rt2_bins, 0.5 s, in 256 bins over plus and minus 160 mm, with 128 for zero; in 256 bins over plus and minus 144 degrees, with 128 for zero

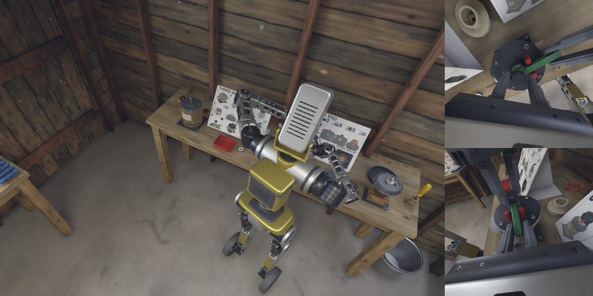R 408 131 124, -26 86 -44, 96 28 0, 21. L 379 207 154, -1 1 -100, -40 -92 0, 39. Base. Camera -704 -311 1352, 48 46 -75, 71 -70 2

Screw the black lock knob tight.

0 128 128 128 128 128 128 207 128 128 128 128 128 183 165 128 128 128
